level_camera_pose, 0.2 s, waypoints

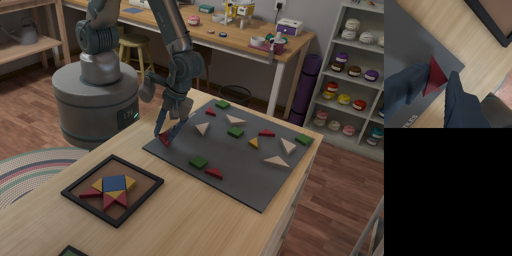R -65 606 846, -30 95 5, -94 -30 15, 27. Base. Camera 676, 4 57 82, 100 -6 0
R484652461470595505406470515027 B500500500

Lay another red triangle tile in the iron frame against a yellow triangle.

R479652445473595517420468551023
